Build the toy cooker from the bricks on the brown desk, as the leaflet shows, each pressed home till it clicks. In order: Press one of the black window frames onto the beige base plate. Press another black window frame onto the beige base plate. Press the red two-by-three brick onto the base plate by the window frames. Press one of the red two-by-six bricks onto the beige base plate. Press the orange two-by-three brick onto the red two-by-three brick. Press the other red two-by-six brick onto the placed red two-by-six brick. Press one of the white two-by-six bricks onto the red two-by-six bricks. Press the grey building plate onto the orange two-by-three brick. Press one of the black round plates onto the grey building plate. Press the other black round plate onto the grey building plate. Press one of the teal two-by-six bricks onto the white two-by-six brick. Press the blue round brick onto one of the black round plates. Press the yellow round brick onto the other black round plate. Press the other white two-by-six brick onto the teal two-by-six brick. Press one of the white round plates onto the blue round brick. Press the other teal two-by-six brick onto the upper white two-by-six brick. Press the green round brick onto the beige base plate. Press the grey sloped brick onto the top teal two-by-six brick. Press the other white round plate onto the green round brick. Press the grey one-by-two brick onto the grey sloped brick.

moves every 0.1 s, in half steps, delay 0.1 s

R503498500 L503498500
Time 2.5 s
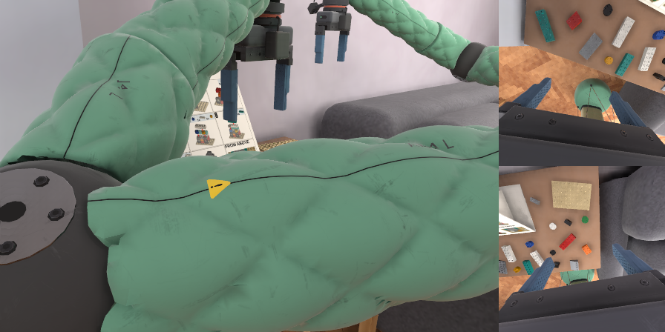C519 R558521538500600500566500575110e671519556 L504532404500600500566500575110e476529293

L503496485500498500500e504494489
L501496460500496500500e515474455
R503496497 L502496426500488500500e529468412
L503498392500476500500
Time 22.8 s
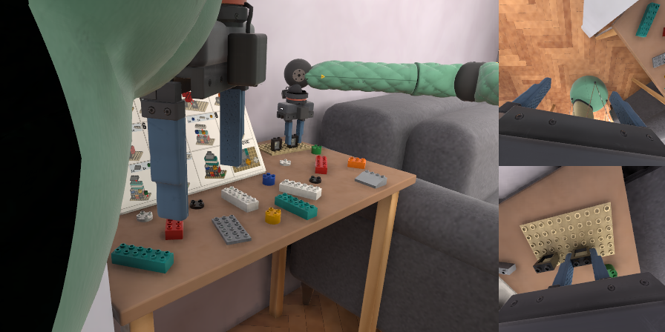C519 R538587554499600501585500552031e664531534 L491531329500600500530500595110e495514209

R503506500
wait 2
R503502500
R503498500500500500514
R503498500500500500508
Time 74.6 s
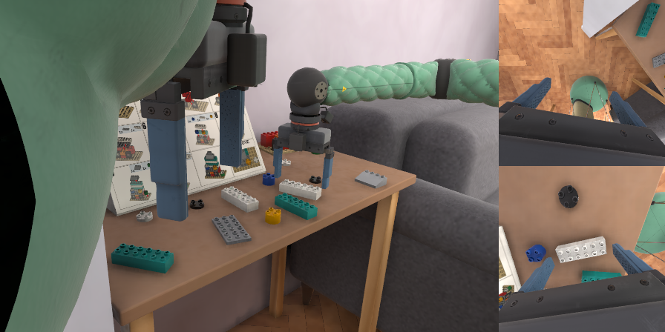C519 R533586466500600500586500448110e640530532 L491531329500600500530500595110e494514209

R503508500
hold
R502498499
R502498499500500500460
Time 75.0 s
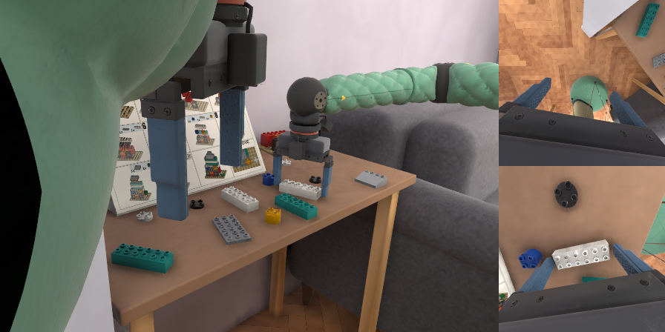C519 R533590466500600500586500448110e640532532 L491531329500600500530500595110e494514209

R503498500500500500460
R503498500501500502460
R503498500501500502460
R503498500500500500490
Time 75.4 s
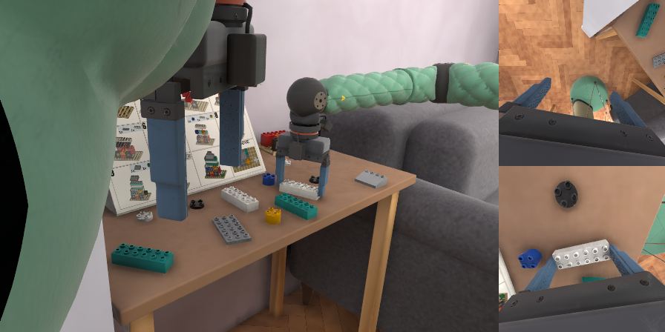C519 R533590466500600500586500448095e640532531 L491531329500600500530500595110e494514209

R503498500500500500490
R503494500500500500490
R501476502
R501458507
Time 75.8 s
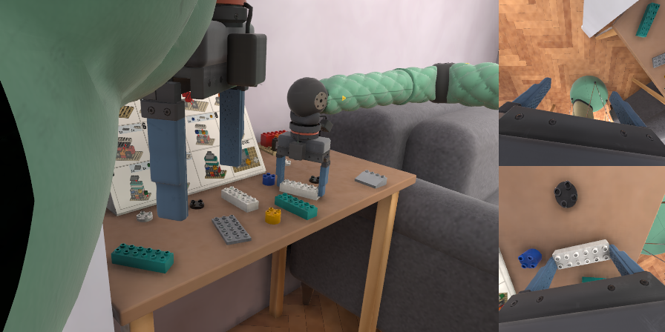C519 R533590466500600500586500448094e640532532 L491531329500600500530500595110e494514209

R500446526498494501500
R498442548498486501500e517470505
R496448575500478500500e526470507
R494458595500470500500e528478506
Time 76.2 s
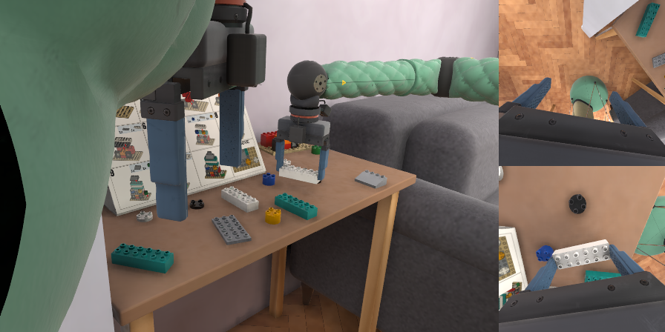C519 R532580471500600500588500452094e643527532 L491531329500600500530500595110e494514209

R493470612500462500500e527488504
R491474623501456502500e529488505
R492482630501454502500
R494486629501454502500
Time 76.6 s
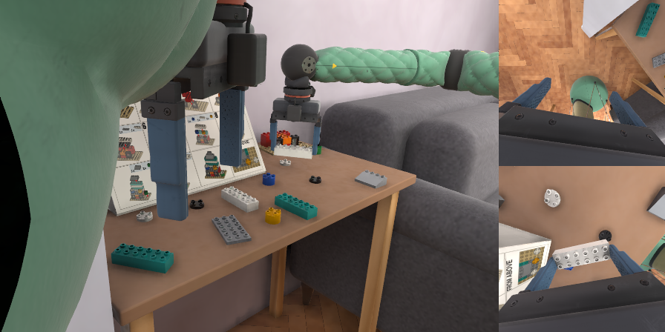C519 R530573494500600499597500477094e650523534 L491531329500600500530500595110e494515209

R492488630503454500500
R491490628503454500500
R490490631500454500500
R492490630500456500500
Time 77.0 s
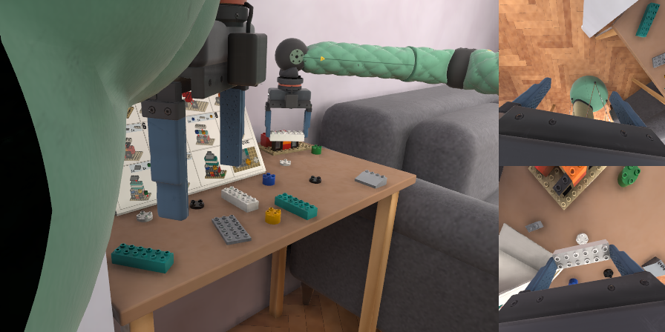C519 R528571521500600500599500511094e654522534 L491531329500600500530500595110e494515209

R492492630503456500500e477496498
R491496628503456500500e469496497
R490504618501464502500e463498496
R492516599501476502500
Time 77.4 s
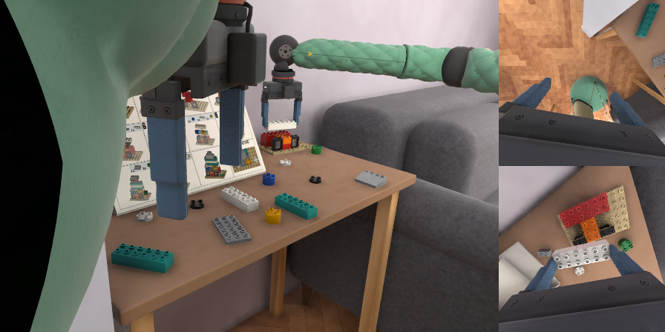C519 R526570548500600499591500542094e652521534 L491531329500600500530500595110e495514209

R495526563
R499532527503496500500
R501522507
hold
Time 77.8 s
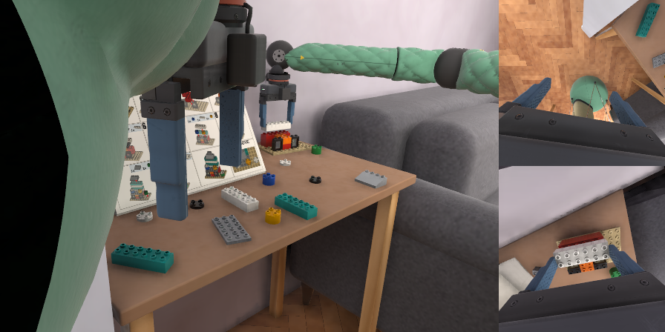C519 R525575563500600499586500552094e648522533 L491531329500600500530500595110e495514208

hold
hold
hold
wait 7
R503496497504500505500
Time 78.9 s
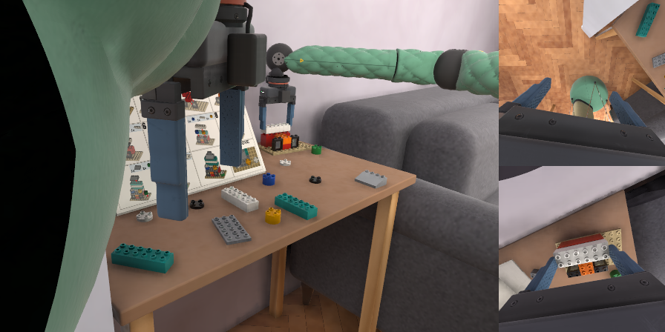C519 R525576563500600500586500552094e648523533 L491531329500600500530500595110e495514208

R505496496508500507500
R505500496
R502506499
R503516500
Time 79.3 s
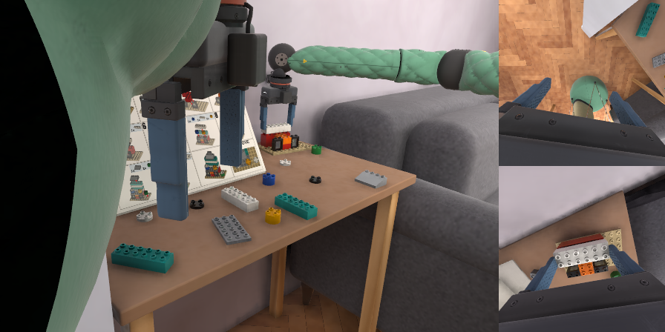C519 R525576563497600504586501552094e650523534 L491531329500600500530500595110e495514208

R503522500499500498500
R504532502
R504536502
R504538502
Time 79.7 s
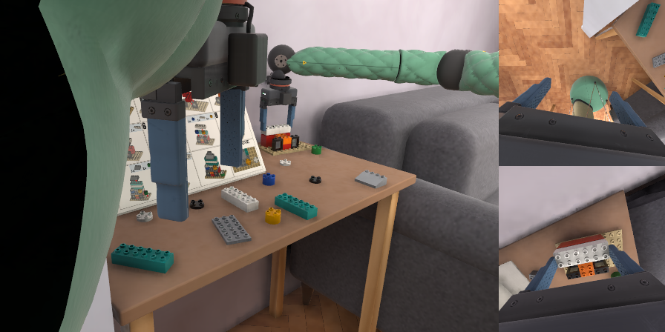C519 R525577563498600504586500552094e650523534 L491531328500600500530500595110e494514209

R504532502497500497500
hold
hold
R504520502
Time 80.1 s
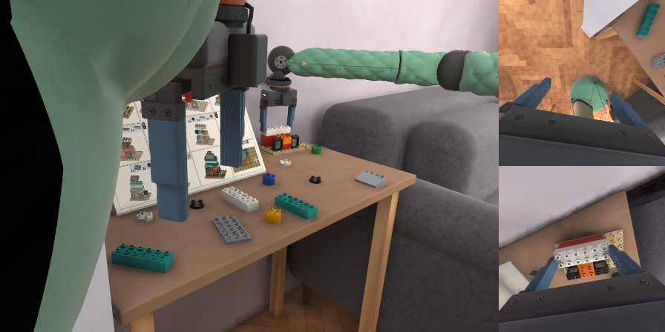C519 R525578563498600503586500552094e649524533 L491531329500600500530500595110e494514209

R503508500500500500500
R503502500
R503498500501500502514
R504498499501500502509
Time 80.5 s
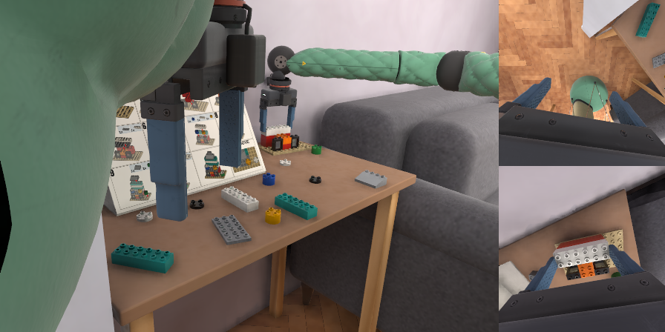C519 R525578563498600503586500552094e650524534 L491532329501600500530500595110e494514209

hold
R503496497
hold
hold
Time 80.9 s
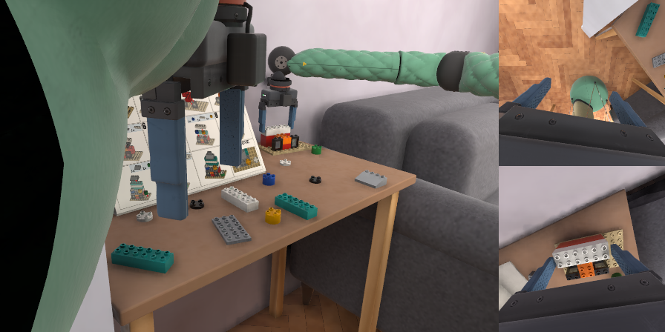C519 R525578563497600503586501552103e650524534 L491531329500600500530500595110e495514209

hold
R503478500500500500507
R505460496
R511454473500498500500
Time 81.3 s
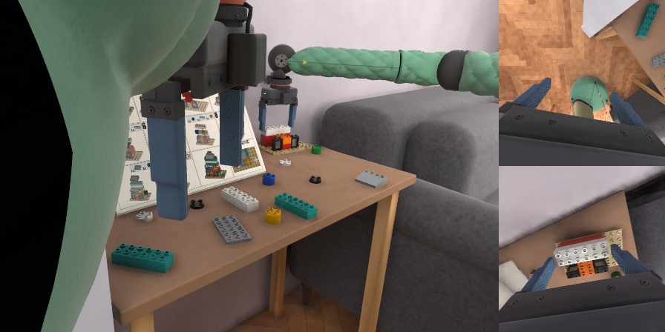C519 R525575563497600503586500552103e650523534 L491531329500600500530500595110e495514208

R523464443498494501500
R535480413498486501500
R542494394499478498500
R544504382499470498500e535502502
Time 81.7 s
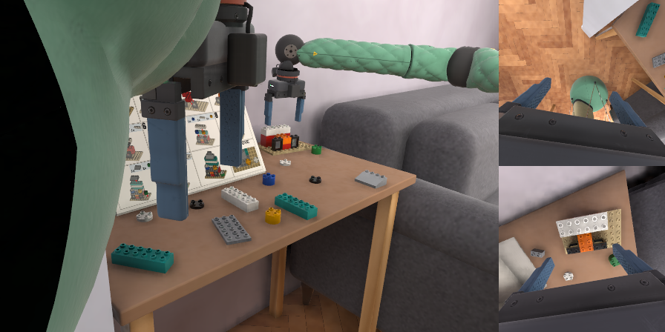C519 R530569549497600503582501558110e657521534 L491531329500600500530500595110e495514208

R541506372499462498500
R529506374499462498500
R514506368499460498500
R497506372497460497500
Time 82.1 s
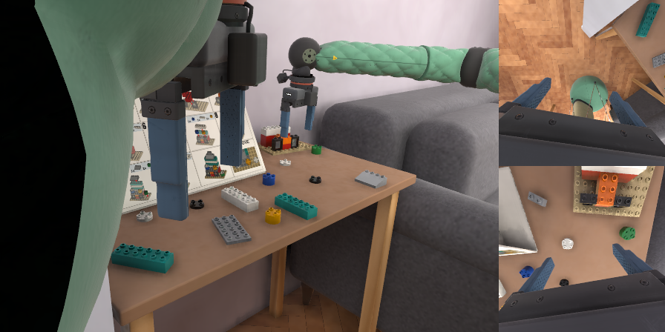C519 R537571522497600503564500577110e664521535 L491531329500600500530500595110e495514208

R484506372497460497500e450504499
R471504369497460500500e429502495 Le491502508
R462502374497460500500
R454500380499462498500
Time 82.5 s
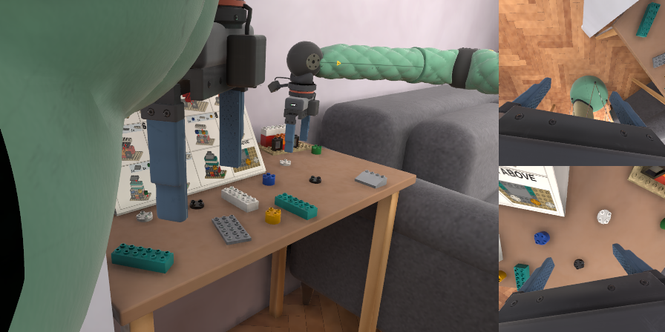C519 R532572496497600501539500592110e656522534 L491531329501600500530500595110e494515209

R449506379499462498500
R444502383499462498500
R442502384499460498500e388500473
R441502383500460500500
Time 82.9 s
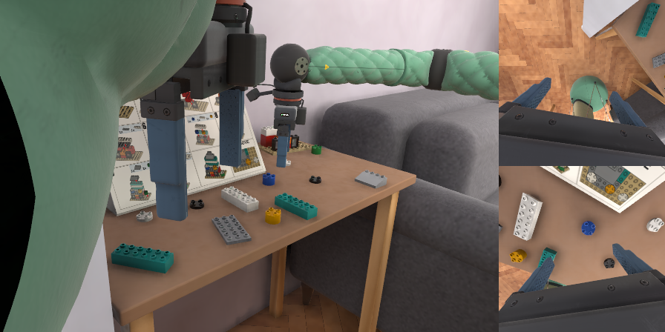C519 R521573471499600500512500599110e636523531 L491531329500600500530500595110e494514209

R442500387500462500500
R441500383500460500500
R441500383500460500500
R444502386500466500500
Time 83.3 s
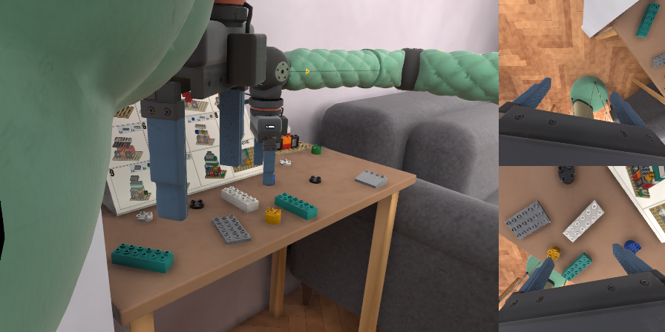C519 R508574447500600500484500599110e612523523 L491531329500600500530500595110e494515209

R442504384500470500500
R449508399498478501500
R458514413498486501500
R476522448
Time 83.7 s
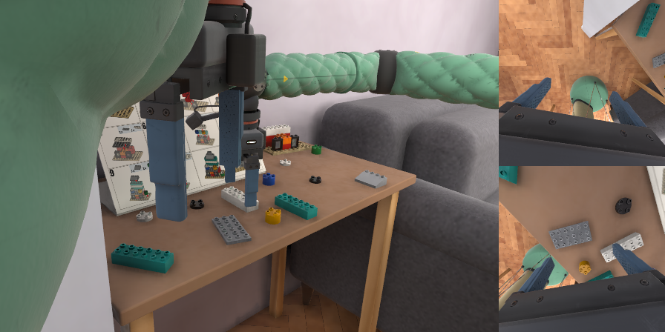C519 R496576424500600500465500594110e590524511 L491531329501600500530500595110e494515209

R490526475
R499518496
hold
hold
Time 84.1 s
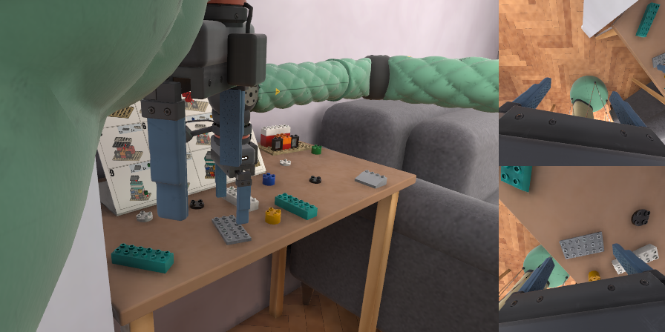C519 R493580419500600500463500593110e584527507 L491531329500600500530500595110e493515210

hold
hold
hold
hold
R504520502
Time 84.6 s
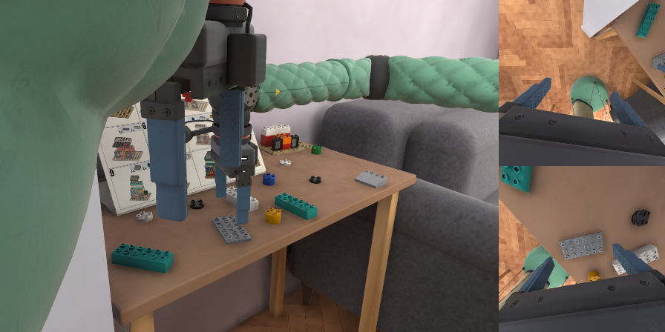C519 R493580419500600500463500593110e584527507 L491531329500600500530500595110e494515209

R504544502
R504556502
R501546502
R501528502
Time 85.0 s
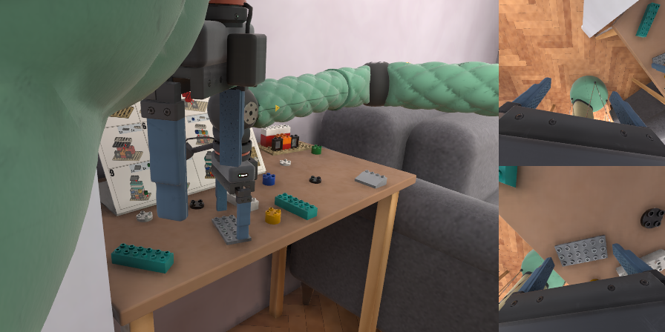C519 R494589419500600500464500593110e585531507 L491531329500600500530500595110e494515209

hold
hold
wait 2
R502498499500500500460
R502498499500500500460
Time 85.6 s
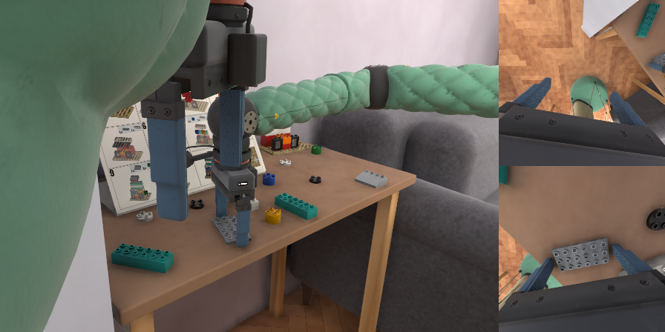C519 R494592419500600500464500593110e585533507 L491531329500600500530500595110e494515209

R503498500500500500460
R503496500500500500460
R503496500500500500490
R503496500500500500490
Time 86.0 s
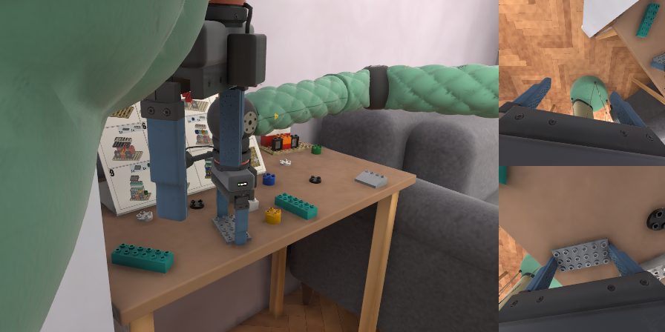C519 R494592419500600500464500593095e585533507 L491531329500600500530500595110e494515209

R503494500500500500490
R504476502
R506454508501502502500
R516436526501506502500
R528430547500510500500
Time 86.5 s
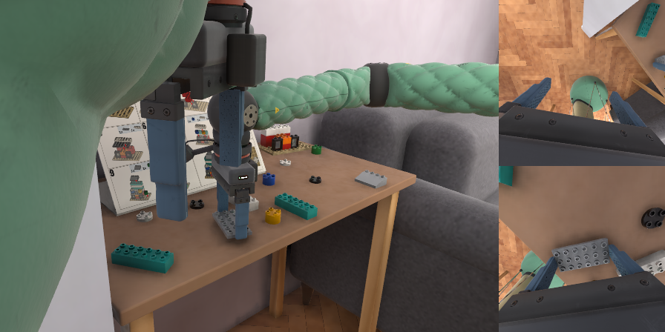C519 R494588420500600500464500593095e585530507 L491531329500600500530500595110e494515209

R541440573499518498500e556466540
R551454592499528498500
R558466610500536500500
R563476616500540500500
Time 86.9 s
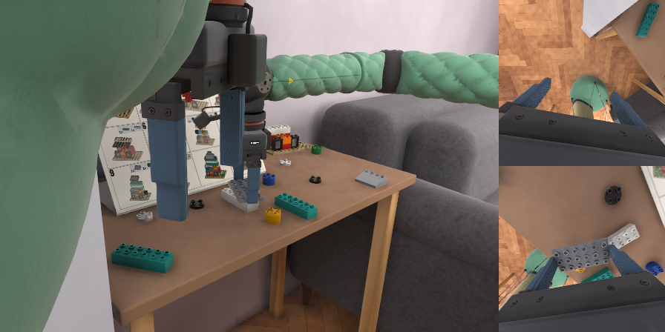C519 R501576434500600500476500597095e598523516 L491531329500600500530500595110e493515210

R564484618500540500500
R566488619500540500500
R567492621500542500500
R566492619500542500500
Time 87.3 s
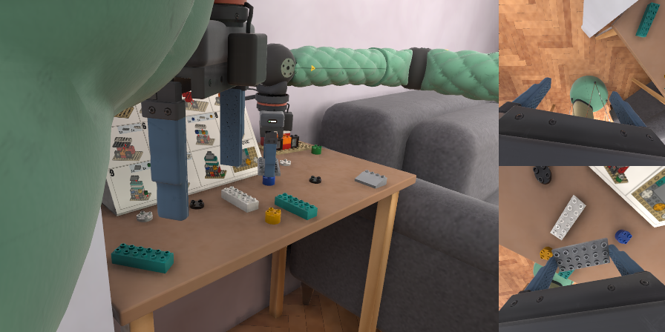C519 R514572459499600500505500600095e621522527 L491531329500600500530500595110e494515209

R563494619502540499500e597496524
R564492623502542499500e599496520
R561492623500542500500e592496515 Le494500505
R555492625500542500500e587498512
